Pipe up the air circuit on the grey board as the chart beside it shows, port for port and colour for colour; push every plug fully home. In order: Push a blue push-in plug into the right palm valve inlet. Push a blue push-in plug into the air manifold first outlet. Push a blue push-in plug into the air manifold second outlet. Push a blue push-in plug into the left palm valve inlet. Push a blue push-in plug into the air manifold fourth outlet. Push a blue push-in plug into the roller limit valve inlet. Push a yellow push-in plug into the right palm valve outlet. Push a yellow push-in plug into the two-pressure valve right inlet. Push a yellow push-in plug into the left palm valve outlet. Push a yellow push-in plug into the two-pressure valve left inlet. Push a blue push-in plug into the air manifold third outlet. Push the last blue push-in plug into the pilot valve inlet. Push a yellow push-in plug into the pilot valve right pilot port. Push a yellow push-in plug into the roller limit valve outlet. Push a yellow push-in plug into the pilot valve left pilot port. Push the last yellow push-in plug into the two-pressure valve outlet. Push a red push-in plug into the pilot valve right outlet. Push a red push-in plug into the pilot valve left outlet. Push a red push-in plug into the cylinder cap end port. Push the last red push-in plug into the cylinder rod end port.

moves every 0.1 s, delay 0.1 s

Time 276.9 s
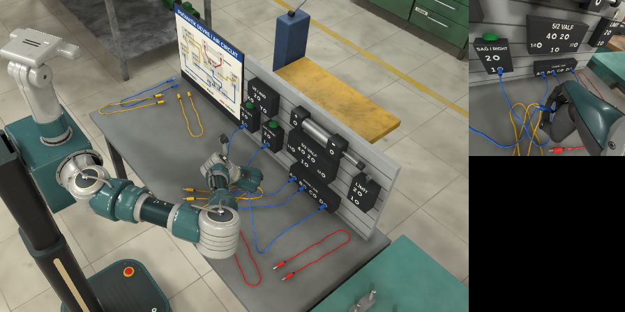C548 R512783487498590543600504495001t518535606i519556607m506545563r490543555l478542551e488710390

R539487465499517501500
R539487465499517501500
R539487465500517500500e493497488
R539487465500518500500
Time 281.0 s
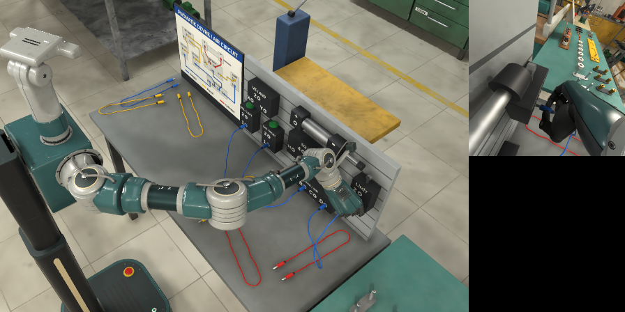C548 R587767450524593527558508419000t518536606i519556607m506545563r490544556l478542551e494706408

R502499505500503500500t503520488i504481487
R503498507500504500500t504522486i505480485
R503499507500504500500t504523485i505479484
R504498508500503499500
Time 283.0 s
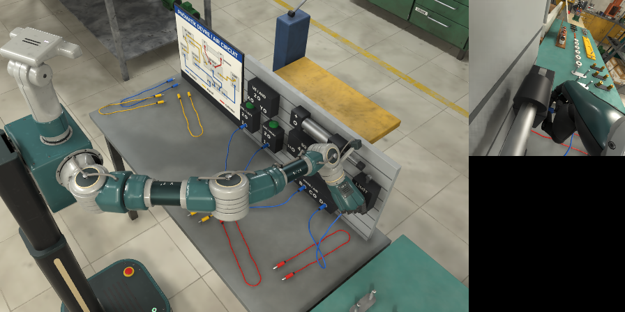C548 R590767452526593525552508415002t514535605i518559608m506545563r490544556l478542551e495708415

R491491494t501494501i499507499m500499505r500498503l500498504
R487487489t502496501m500498507r500499503l500499503
R483485487t503498500i500503500m500498507r500499505l501498505
R477484486m500500506r500499503l500500503e493489473
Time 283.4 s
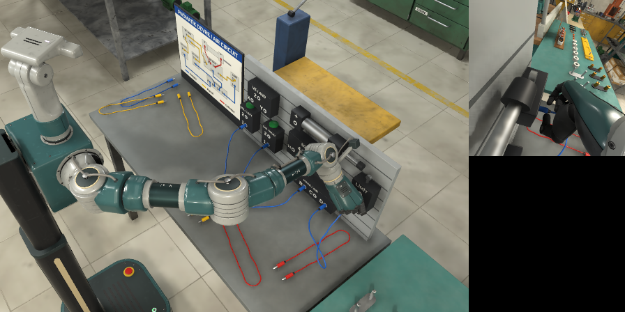C548 R587764450526593525552508415010t515530606i517565607m506544567r490542558l478541553e494706410

R472484488500498500500m500500505r500497504l500500503
R467488498500496500500i500499500r500498504l500500502
R463493509500494500500
R461499523500491499500l500500501
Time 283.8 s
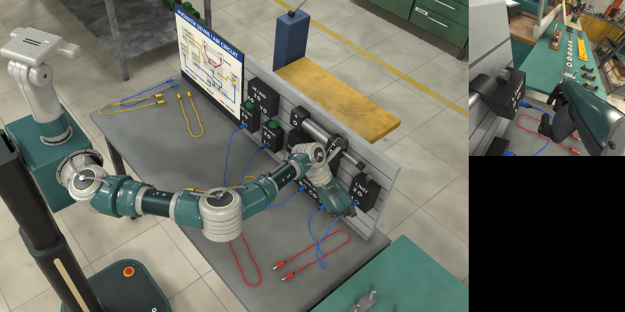C548 R576759445526593526554508416010t517529606i518565608m506543574r490540563l478540557e490702396

R459503532500489499500r500501502l500500501e497498493
R457506538500488499500
R457506541500488499500
R457508541500488499500l501499501
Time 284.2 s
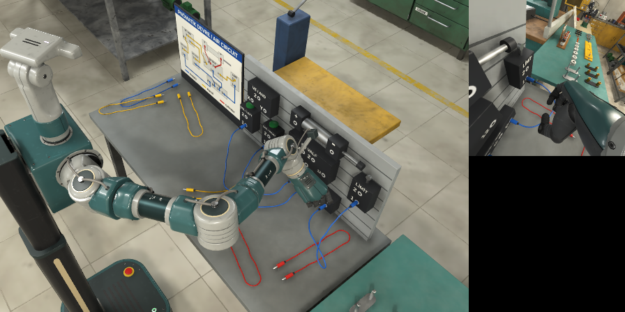C548 R559759457524593529566506425010t517529606i518565608m506543574r490540566l478540559e488701392

R458507541501488499500e504499511
R457507541501488499500e505498515
R457507541501488499500e505497516
R457507541501488499500e506499520
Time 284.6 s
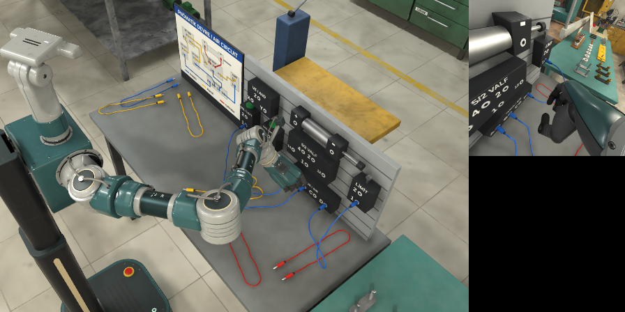C548 R542763474520592533578505438010t517529606i518565608m506543574r490541566l479539560e490701396

R458507541501488499500e506498522
R458507542501487499500
R457507542501487499500
R457507541501488499500e506501531
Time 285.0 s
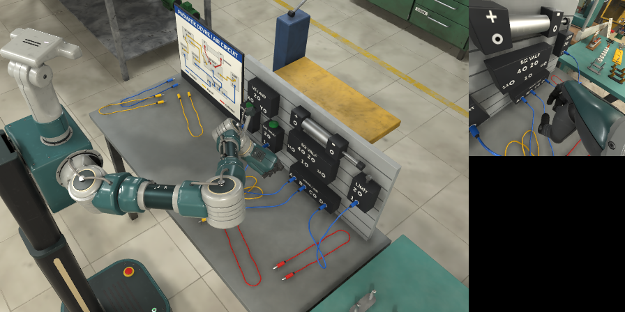C548 R524766492516591538588504453010t517529606i518565608m506543574r490541566l479539560e492700406

R457507541501488499500e505501533
R457507542502488499500e503501536
R457508541502488499500e501503538
R457507541501488499500e500504539
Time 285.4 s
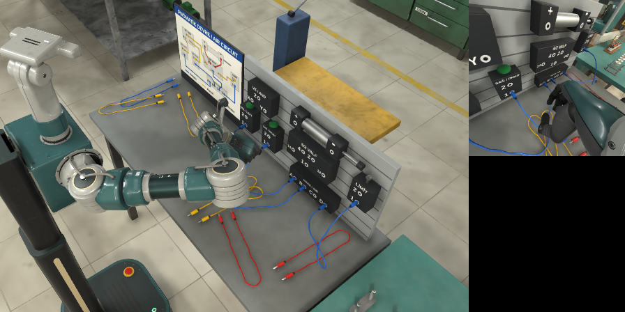C548 R506769509510591541595504469010t517529606i518565608m506543574r490541566l479539560e494701421

R458507541501487499500e498504539
R458507541502487499500e496506539
R457507541502488499500e493506541
R457507541502488500500e491508541
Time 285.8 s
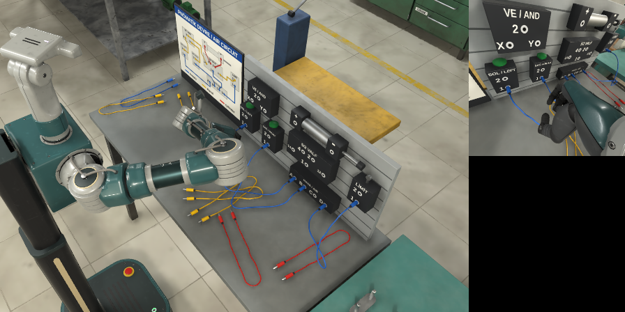C548 R488772527504590544599502487010t517529606i518565608m506543574r490541566l479539560e493702439

R458507542502488500500e489508540
R458507541502488499500e486509541
R457507541502488499500e484508540
R457507540501488499500e484518536
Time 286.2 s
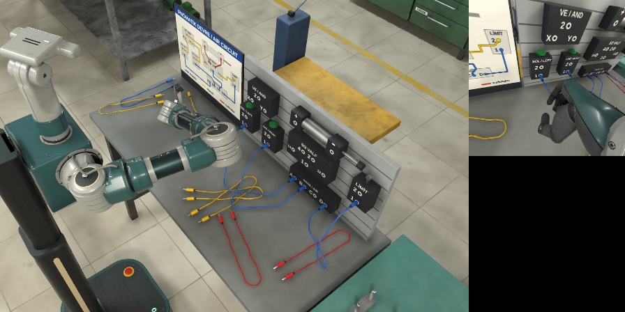C548 R471776544497589546600502504010t517529606i518565608m506543574r490541566l479539560e488705456

R459507539501488499500e485526531
R465506534502490500500e486522526
R471504528502492500500e486510522
R479504519501494500500
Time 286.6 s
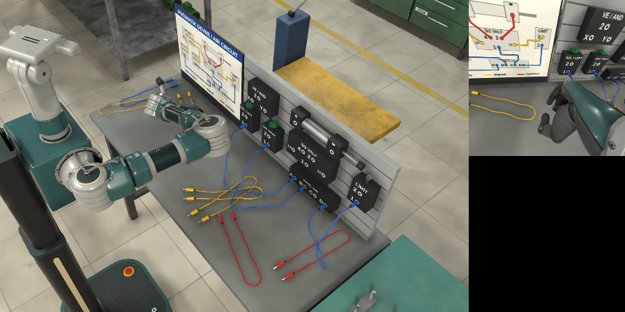C548 R454778560490588546598501520010t517529606i518565608m506543574r490541566l479539560e482713470

R487501512501496500500
R494500505
R498500501
R499500500
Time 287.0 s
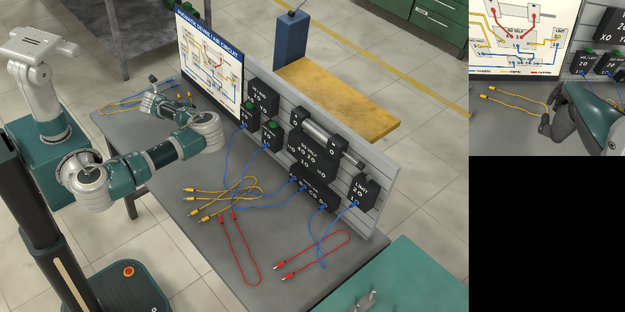C548 R448780566487588547597500526010t517529606i518565608m506543574r490541566l479539560e478715475

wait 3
R499500499
R500500499
hold
hold
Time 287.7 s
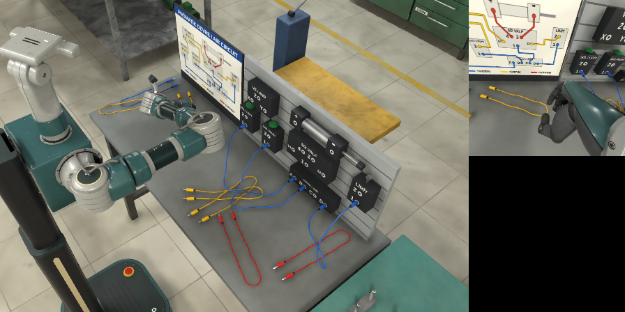C548 R448780566487587547597500526010t517529606i518565608m506543574r490541566l479539560e478715475

hold
B500503500
B500512500
B500526500
B499540500
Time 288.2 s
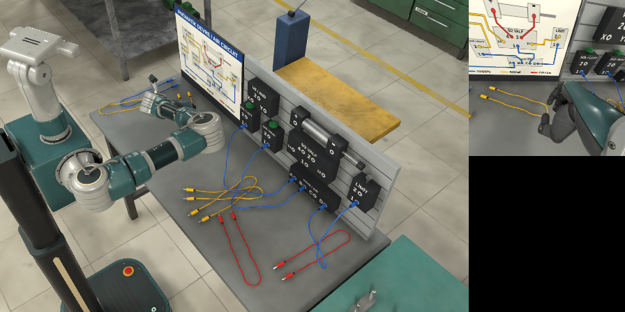C548 R448780567487587547597501526010t517529606i518565608m506543574r490541566l479539560e477715476

B499550500
B499556500
R499500499 B500559500
B499558500
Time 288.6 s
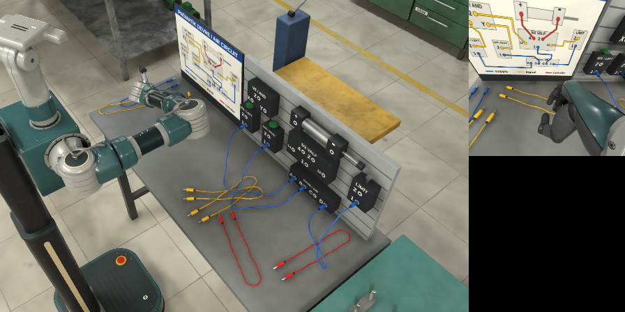C548 R433780585487588547597500526010t517529606i518565608m506543574r490541566l479539560e461715496

B499553500
B499544500
B500533500
B500520500
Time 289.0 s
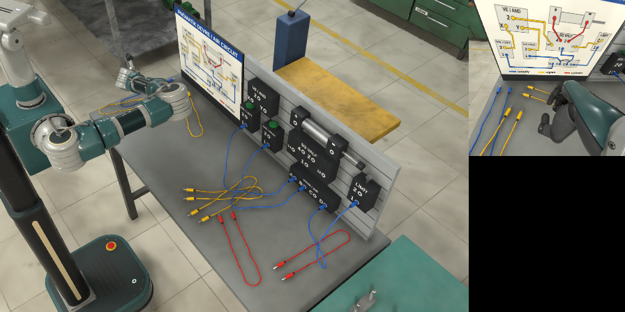C548 R420780601487588546597500526010t517529606i518565608m506543574r490541566l479539560e451715509

hold
hold
hold
hold
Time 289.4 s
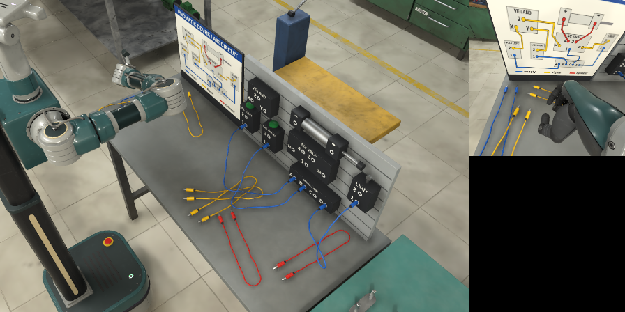C548 R418780604487588547597500526010t517529606i518565608m506543574r490541566l479539560e448715513

hold
hold
hold
hold
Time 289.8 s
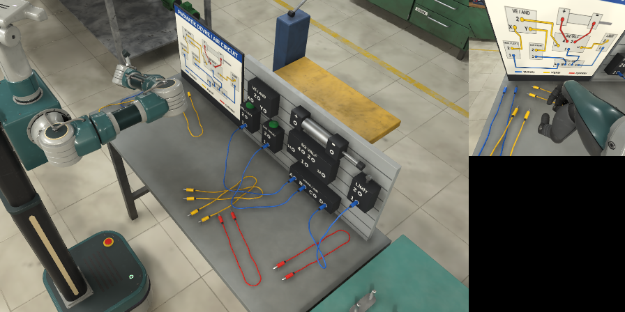C548 R418780604487587547597500526010t517529606i518565608m506543574r490541566l479539560e448715513

R503502503
R508505508
R515510514
R521514520e496508505
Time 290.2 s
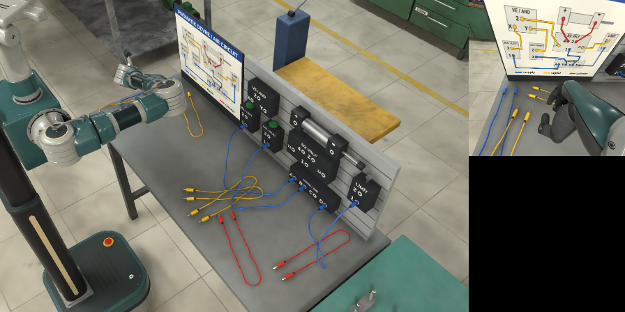C548 R420781606487588547597500526010t517529606i518565608m506543574r490541566l479539560e448716513

R529518527e493511508
R535521533500499500500e491515509
R537524534e488519511
R535525532e485527512
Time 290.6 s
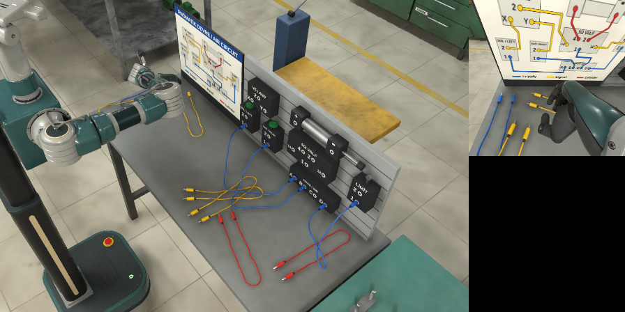C548 R432788617486588546596501527010t517529606i518565608m506543574r490541566l479539560e445720516

R529526527501500499500e483536510
R522529521e480540509
R514529514e480536507
R507525508500500499500e482529505
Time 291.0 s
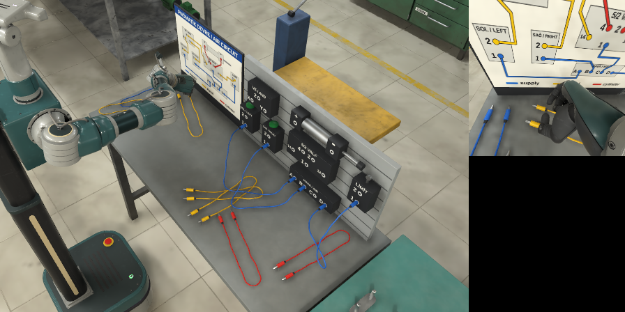C548 R444800629486588546596501527010t517529606i518565608m506543574r490541566l479539560e439733521

R502518503e487521502
R499512500e492514501
Re496508500
R499502499
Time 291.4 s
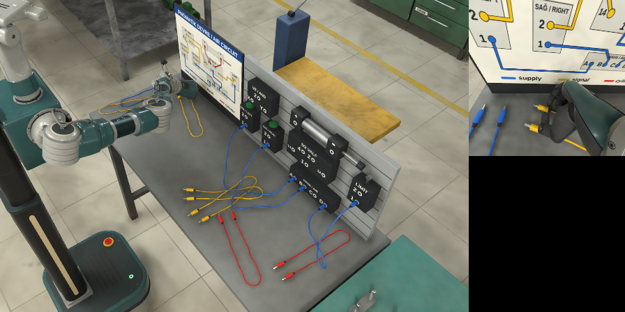C548 R447808631487588546596500528010t517529606i518565608m506543574r490541566l479539560e433743522

hold
hold
R499499500
R500499500
R501500501
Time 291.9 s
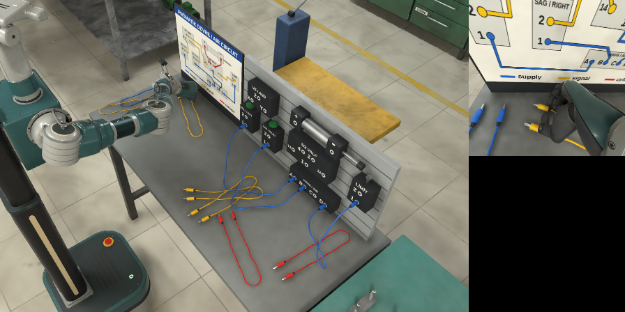C548 R447808631487588546596500527010t517529606i518565608m506543574r490541566l479539560e433743522

R502501502e494507500
R501502502e493509501
R502503502500499500500
R502502503
